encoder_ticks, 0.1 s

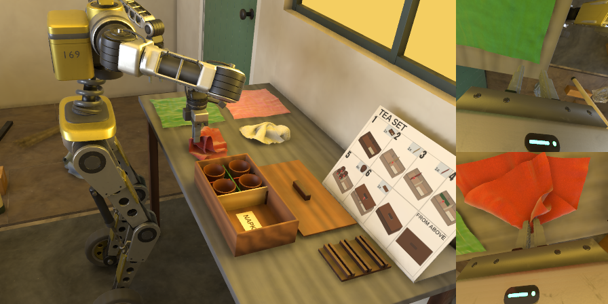R joints 82 36 -115 124 -113 70 93, 298 -116 48, 0 0 -100, 1 -100 0, 9. L joints 91 85 -120 144 67 -74 -27, 237 285 102, 0 0 -100, -100 -2 0, 32. Torso joints 434. Base. Camera -58 -1337 803, 31 79 -53, 94 -32 7
2979,2462,740,3460,760,2841,3106,9,3089,3021,687,3684,2808,1209,1741,32,434,0,0,2048

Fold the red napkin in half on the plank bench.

2960,2459,731,3459,734,2835,3119,4,3089,3021,687,3684,2808,1209,1741,32,434,0,0,2048
